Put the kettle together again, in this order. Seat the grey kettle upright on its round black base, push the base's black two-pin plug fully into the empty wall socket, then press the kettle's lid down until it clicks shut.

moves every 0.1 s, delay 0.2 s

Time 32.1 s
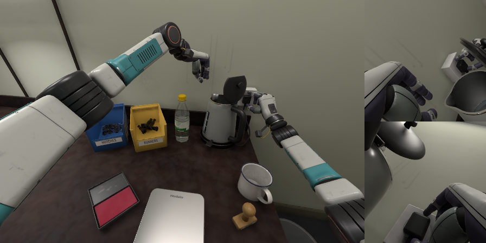C531 R583563406469514594494401512023t516519622i515578623m506536587r491531577l482532570e591577281 L527537402527594521425534443015t515467622i521438623m504438623r488437619l472436608e452529318

R500501500
Rt498496501
hold
L500499499
hold
Rt500499500
Rt501500500
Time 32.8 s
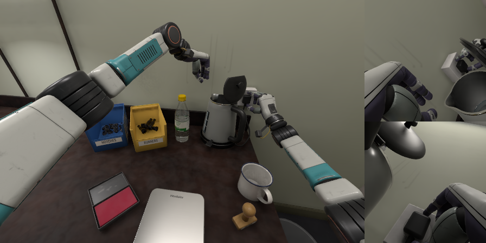C531 R583563406469514594494401513025t514516622i515577623m506536587r491532578l481532570e591576281 L527537402527594520425534443015t515467622i521438623m504438623r488437619l472436608e452529318

R500500500
R501501500t501501500
hold
hold
Rt501501500
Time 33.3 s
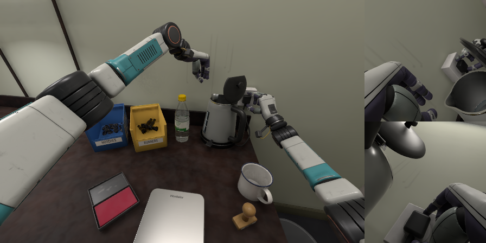C531 R583564406469514594494401512025t514517622i515577623m506536587r491532578l481532570e591576281 L527537402527594521425534443015t515467622i521438623m504438623r488437619l472436608e452529318

R500499500
R499499497t500498500i499503500 L501499494500499500500t500497500i500504499m500504500r500503500l500504500
R498499491 L502499484500498500500t500495500i500505499m500505500r500504500l500505500
R498498481t501497500 L504497471500496500500i500503500m500505500r500504500l500506500
